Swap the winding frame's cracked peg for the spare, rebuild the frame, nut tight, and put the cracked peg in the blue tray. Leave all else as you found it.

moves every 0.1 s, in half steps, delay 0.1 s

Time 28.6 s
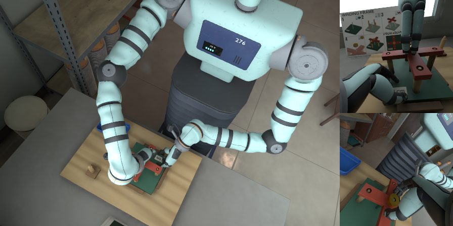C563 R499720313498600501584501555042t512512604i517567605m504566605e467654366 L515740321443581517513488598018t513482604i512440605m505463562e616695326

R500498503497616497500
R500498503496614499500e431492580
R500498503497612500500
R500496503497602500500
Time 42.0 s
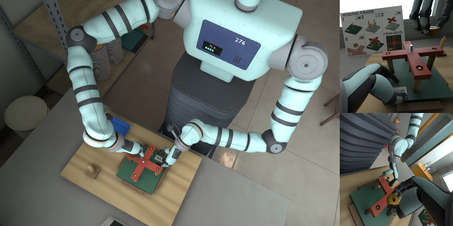C563 R488712318499600502592502460022t511521604i518556605m503555604e445641390 L515740321444581517513488598018t513482604i512439606m505463562e616695326

R471496515497596500500e475446544 L518482497t500512500i499481499
R456494523498592499500e479462548 L517474499i500488499
R443494533498588499500e480500570 L518472500i501500500
R430500538498594499500 L516468500i501505500
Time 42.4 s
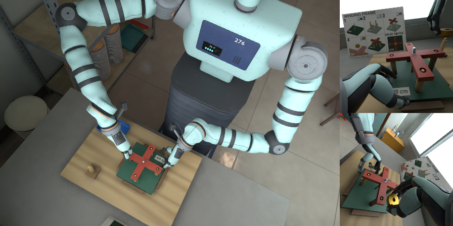C563 R479712322500600502542502409022t511521604i518556605m503555604e440635403 L518736320444581518513487598038t512493605i512422605m505463562e620694325

R423506537497604500500 L511458499
R431526531499600502500 L507446498
R446552522499590502500 L503438497e496490486
R467576514500574503500 L491440492498494499500e478494492
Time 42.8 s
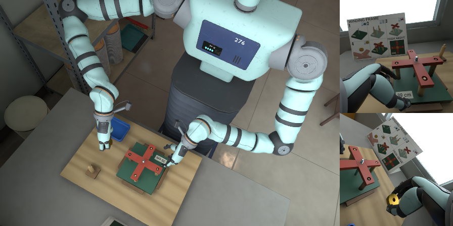C563 R463717329502600501469501405022t511521604i518556605m503555604e440645412 L520726320444581518513487598037t513495604i512427605m505463562e621693323

R489594506500558503500 L477450490497486497500e455504509
R500594503500548503500 L464466490494478498500e438512523
R503586503500540503500 L458482490490472497500e427514535
R505568504500526503500t501506499i500496499m500499500 L455492491490468494500e421510540
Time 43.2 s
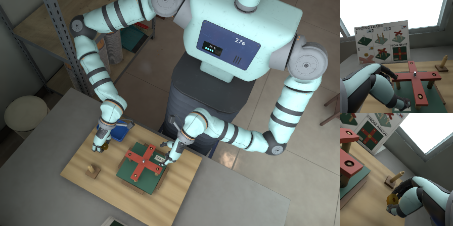C563 R460734330502600500435501424022t511521604i518556605m503555604e445659409 L515718318444582511503489599037t513495604i512427605m505463562e613694325

R505542504t500499500i500501500m500501500 L454498489491468495500
R503520503 L454500489490468497500
Rt500498500i500501500m500502500 L454500489490470497500e421484530
R504498501t500498500i500502500m500502500 L467498493493478496500e442480516
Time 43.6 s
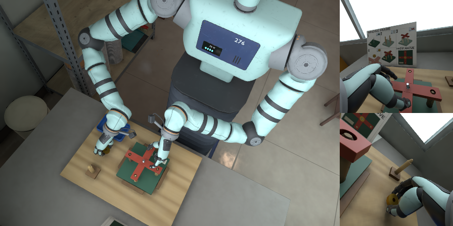C563 R460745330501600500427500432025t511520604i518558606m503557605e449667407 L503718314448585490476497597037t513495604i512427605m505463562e591694336

Rt500497500i500503500m500503500 L489496498496490499500e474490506
Rt501493500i500509500m500508500 Le494498500
hold
Ri499505500
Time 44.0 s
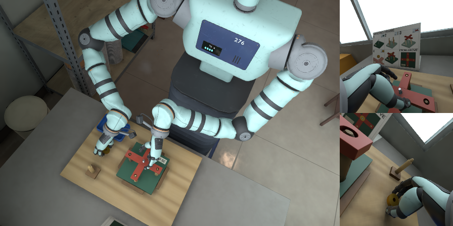C563 R460745330501600500427500432036t512515604i518564606m503562605e449667407 L500717313450585484469500595037t513495604i512427605m505463562e588693337

Rt501498500m501503501
L502498501
R501496498 L503498503
hold
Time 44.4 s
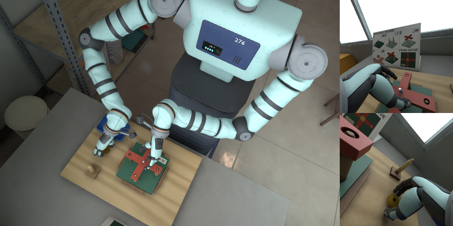C563 R460745330501600500427500432042t513512604i517567606m504567605e449667407 L500718313450585484469500595037t513495604i512427605m505463562e588693337

hold
R503492500 L503500500
R503472500 L503516500e499494489
R502450501497502497500 L503530500t500498500i500504500e499494486
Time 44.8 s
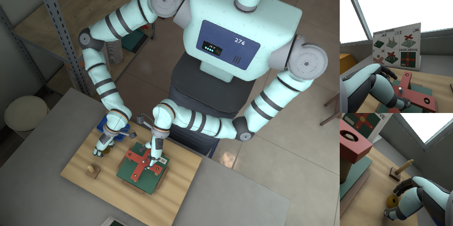C563 R460744330501600500427501432043t513512604i517567606m504567606e449667406 L500719313449585484469500595037t513495604i512427605m505463562e588693337

R499440504485510490500 L503530500t500496500i500506500e499496492
R500436506472516481500 L502522501500500500500t500496500
R499430507461522475500 L502510501t500496500i500505500
R498426509452528470500e485478566 Lt500496500i500505500
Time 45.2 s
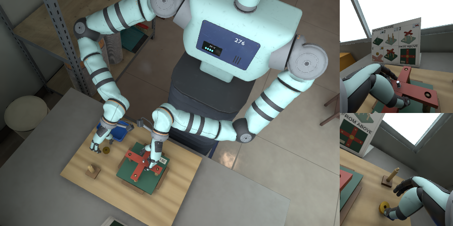C563 R460731330510598484421498439043t513512604i517567606m504567606e445662413 L500725313450585483469500595031t513491604i512432605m505463562e588692335

R501424508448530466500 Lt500496500i500505500
R500430506452528467500 Lt500496500i501500500
R500456503470516480500 Lt500499500i500499500
R500484503 Lt500497500i500505500
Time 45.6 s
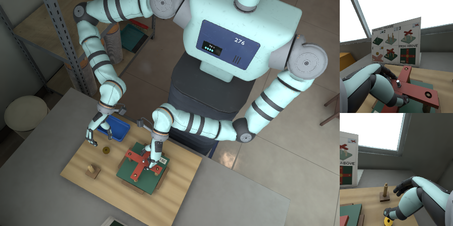C563 R460716330525582449410500457043t513512604i517567606m504567606e443658427 L500725313450585483469500595026t513488604i513434605m505463562e589692335

L503498500t501494499i501510499m500500498
Lt501492499i501511499m500500497
Lt501492499
Rt500497500i500503500m500496498 Lm500500497
Rt500491501i498511501m500482489
